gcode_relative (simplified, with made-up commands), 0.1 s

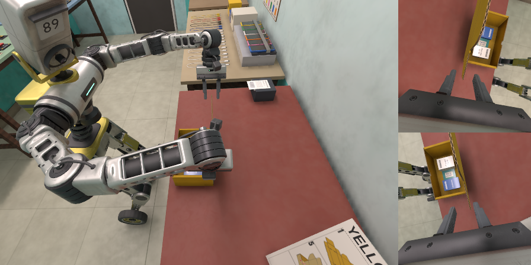R 563 -297 239, -1 33 -94, 100 0 -1, 40. L 574 38 233, 0 -34 -94, -100 0 0, 40. Base. Camera 573 -571 731, -7 64 -77, 100 3 -7

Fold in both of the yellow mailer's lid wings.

G4 P0
